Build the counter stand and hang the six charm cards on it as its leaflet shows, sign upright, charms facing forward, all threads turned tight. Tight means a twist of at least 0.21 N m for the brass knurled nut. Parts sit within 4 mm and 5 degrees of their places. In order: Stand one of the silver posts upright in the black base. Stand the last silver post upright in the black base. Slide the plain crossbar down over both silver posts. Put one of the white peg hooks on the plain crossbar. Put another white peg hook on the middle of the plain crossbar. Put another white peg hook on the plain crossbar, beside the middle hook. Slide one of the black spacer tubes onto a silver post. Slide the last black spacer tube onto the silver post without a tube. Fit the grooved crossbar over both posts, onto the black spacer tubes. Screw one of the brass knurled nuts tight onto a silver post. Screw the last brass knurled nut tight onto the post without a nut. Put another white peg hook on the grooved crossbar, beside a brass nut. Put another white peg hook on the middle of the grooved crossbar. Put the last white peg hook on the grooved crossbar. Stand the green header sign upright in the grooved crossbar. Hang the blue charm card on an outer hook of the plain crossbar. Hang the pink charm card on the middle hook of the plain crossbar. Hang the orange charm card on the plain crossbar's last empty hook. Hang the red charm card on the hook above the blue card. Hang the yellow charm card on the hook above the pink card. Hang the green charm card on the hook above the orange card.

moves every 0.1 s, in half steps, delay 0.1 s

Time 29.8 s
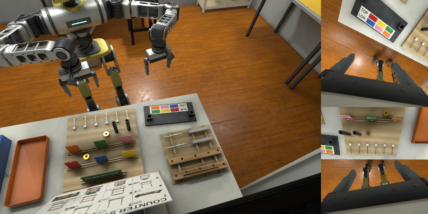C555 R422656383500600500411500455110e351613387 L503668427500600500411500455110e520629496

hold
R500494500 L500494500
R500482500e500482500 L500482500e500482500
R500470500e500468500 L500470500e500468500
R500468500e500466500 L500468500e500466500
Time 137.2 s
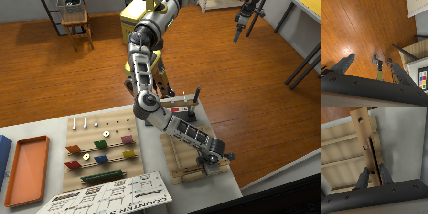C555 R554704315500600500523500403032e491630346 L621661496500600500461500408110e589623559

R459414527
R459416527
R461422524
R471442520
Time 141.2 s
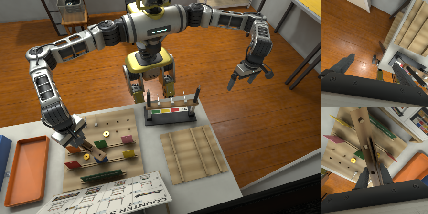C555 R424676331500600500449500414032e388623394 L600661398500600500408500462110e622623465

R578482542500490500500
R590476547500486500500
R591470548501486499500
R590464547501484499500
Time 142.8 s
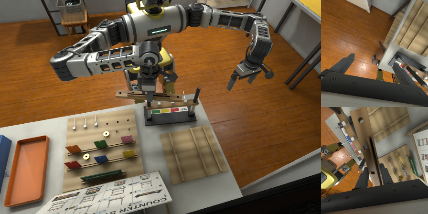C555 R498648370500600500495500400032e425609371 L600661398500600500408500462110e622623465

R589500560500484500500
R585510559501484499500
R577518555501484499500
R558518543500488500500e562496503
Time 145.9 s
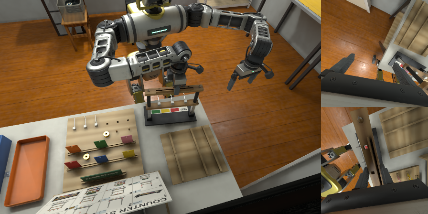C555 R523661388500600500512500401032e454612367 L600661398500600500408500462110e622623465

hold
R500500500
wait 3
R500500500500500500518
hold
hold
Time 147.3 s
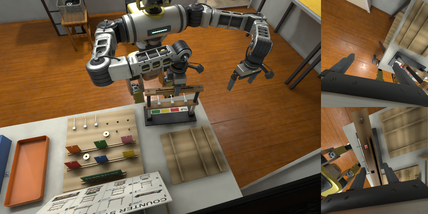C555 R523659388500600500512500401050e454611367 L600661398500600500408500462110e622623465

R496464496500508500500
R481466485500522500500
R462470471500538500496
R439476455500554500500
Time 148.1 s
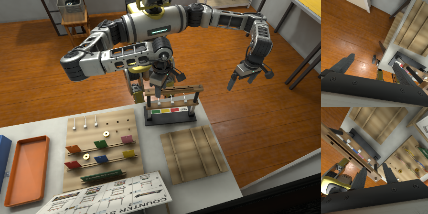C555 R503649374501600500453500412046e435607369 L600661398500600500408500462110e622623465

R408544462500576503500e410528524
R411556470500576500500e412532531
R414566475500574500500e415532536
R417570481499572501500
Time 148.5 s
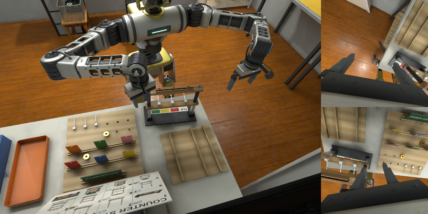C555 R484659367500600500413500451046e415612374 L600661398500600500408500462110e622623465

R419574485499570501500
R420576489500568500500
R420576489500566500500
R420576489500564500500
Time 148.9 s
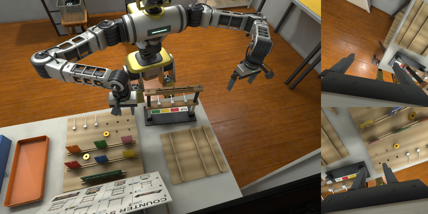C555 R466676364500600500400500501046e399620384 L600661398500600500408500462110e622623465

R420576489500562500500
R422576488500560500500
R423576486500558500500
R428576483500556500500
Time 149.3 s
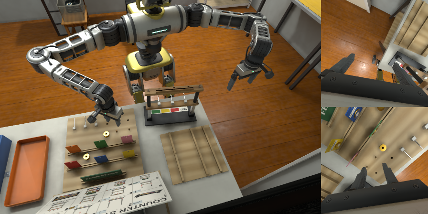C555 R449692361500600500411500545046e388625395 L600661398500600500408500462110e622623465

R438572484500552500500
R460556490499538501500
R481538497499524501500
R494520497500512500500
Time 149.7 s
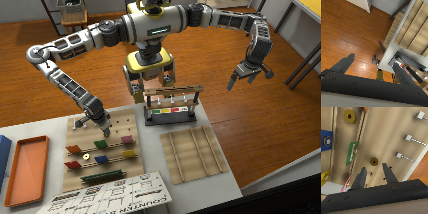C555 R438706359500600500431500572046e384627401 L600661398500600500408500462110e622623465

hold
hold
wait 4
R500508500
R500518500
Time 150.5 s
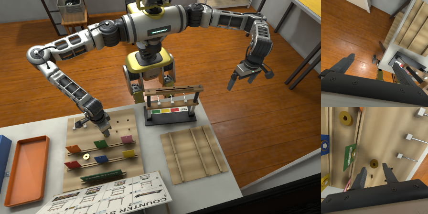C555 R437708359500600500433500575046e384627400 L600661398500600500408500462110e622623465

R501530499
R501534499
R500530500
R500522500
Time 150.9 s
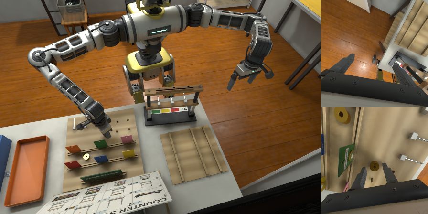C555 R438713358500600500433500575046e385629398 L600661398500600500408500462110e622623465

R500512500
hold
R500500500
R500500500500500500460
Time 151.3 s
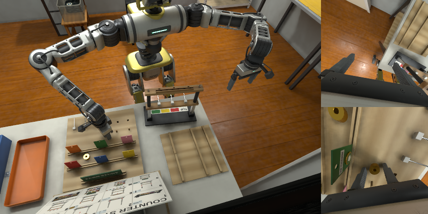C555 R438716358500600500433500575046e386629398 L600661398500600500408500462110e622623465

R500500500500500500460
R500500500500500500462
hold
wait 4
R500486500
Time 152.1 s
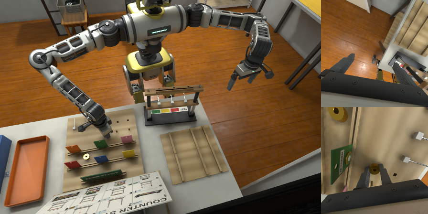C555 R438716358500600500433500575027e386629398 L600661398500600500408500462110e622623465

R500472500500498500500
R503468500500488500500
R507472501500474500500
R523474502500454500500e505490488
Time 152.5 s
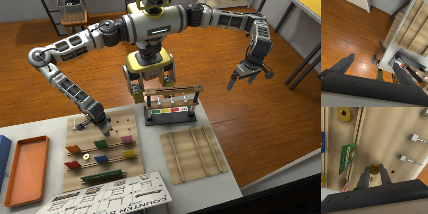C555 R438711358500600500429500570027e385628399 L600661398500600500408500462110e622623465

R538472503500436500500
R552466502500426500500
R561464504500424500500
R567460504500424500500
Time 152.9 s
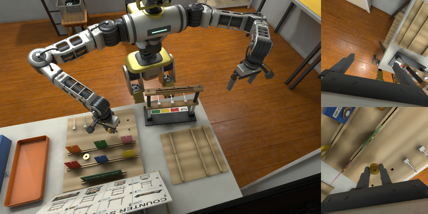C555 R447704359500600500404500529027e388627395 L600661398500600500408500462110e622623465

R570456504500424500500
R572452504500424500500
R572450504500422500500e546484456
R572448504500422500500e549482455
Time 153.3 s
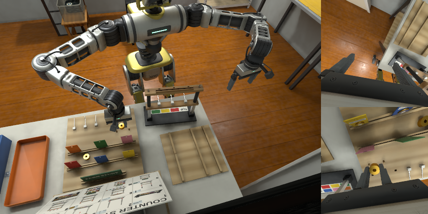C555 R462695360500600500404500473027e395626387 L600661398500600500408500462110e622623465

R574448505500424500500e553478459
R575446507500424500500
R575444507500422500500
R575444509500422500500
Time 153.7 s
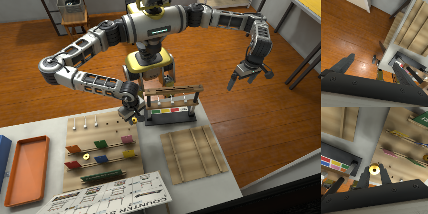C555 R478683361500600500434500425027e407621378 L600661398500600500408500462110e622623465

R577446511500424500500
R577446514500424500500
R576446515500422500500e568468479
R576446518501422499500
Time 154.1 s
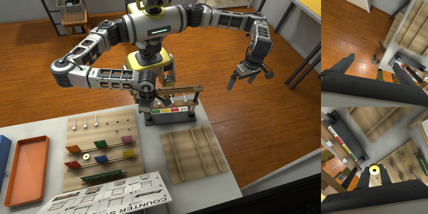C555 R495671364499600500486500401027e421617371 L600661398500600500408500462110e622623464

R577448519501424499500
R577450522500424500500
R576454524499422499500
R575456528499422499500
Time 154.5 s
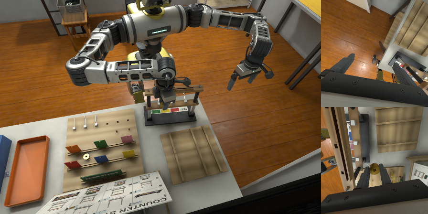C555 R511660368499600500543500409027e437611368 L600661398500600500408500462110e622623464

R575460531500422500500e578478504
R575464536500422500500e577478508
R574470538500424500500e576484512
R572476539499424499500
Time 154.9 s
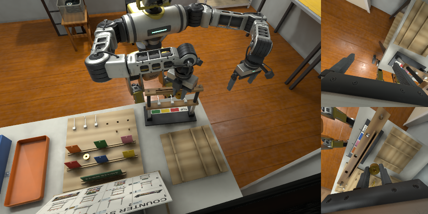C555 R527652375499600500585500448027e454607368 L600661398500600500408500462110e622623464

R573480542500422497500
R569488547501422499500
R563496547500424500500
R556506543500426500500e558502523
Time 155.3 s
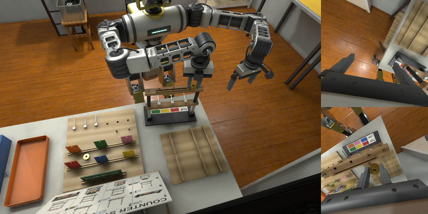C555 R542648385500600500600500503027e471606372 L600661398500600500408500462110e622623465

R547514538500430500500e546506521
R529518524500446497500e530510511
R513516512500464497500
R502508504500482500500
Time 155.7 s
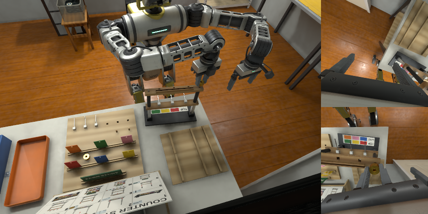C555 R551651391500600500589500546027e481608376 L600661398500600500408500462110e622623465

hold
hold
R500498500500500500500
hold
hold
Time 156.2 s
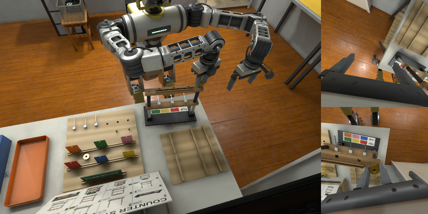C555 R551652392500600500586500551027e481609376 L600661398500600500408500462110e622623465

R500500500
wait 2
R500502500
R499506501499500499500
R499510501497500500500
R499512501
R500512500
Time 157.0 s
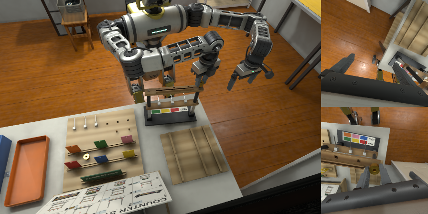C555 R551653392500600499586500551027e481609376 L600661398500600500408500462110e622623465

R500512500
R500510500
R500508500
R500504500
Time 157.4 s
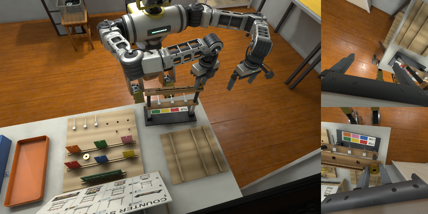C555 R551656392500600499586501551027e481610376 L600661398500600500408500462110e622623465

hold
hold
R500500500
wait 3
R500502500500544500500
R500504500499586499500
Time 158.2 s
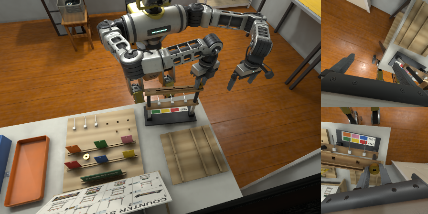C555 R551656392500600499586501551027e481610376 L600661398500600500408500462110e622623465

R500506500500602497500e497492500
R500506500501604499500
R500506500501606499500
R501506499500606500500e499492501
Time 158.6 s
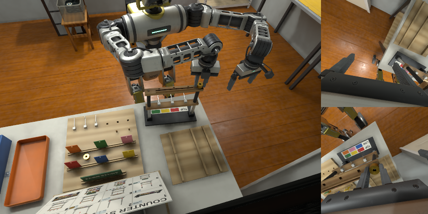C555 R551656392500600498599499484027e481609376 L600661398500600500408500462110e622623465

R500506500500604500500
R500506500501604499500
R500506500501606499500e496488502
R499506499501606499500
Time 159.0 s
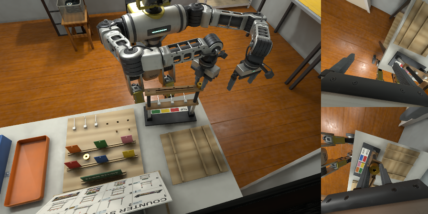C555 R551656392500600499560499420027e481607376 L600661398500600500408500462110e622623465

R500506500500606500500
R500506500500604500500
R500506500500604500500e497486503
R499506499501606499500
